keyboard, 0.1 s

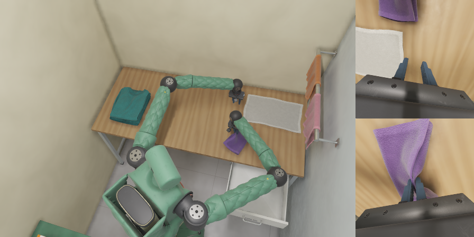R 279 1803 997, 10 99 -6, -86 12 50, 8. L 301 1726 1224, 9 100 -3, -91 9 41, 35. Base. Camera 2698, -8 84 54, 100 10 0

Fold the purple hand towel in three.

R> d6 r13 s4 q1 x4
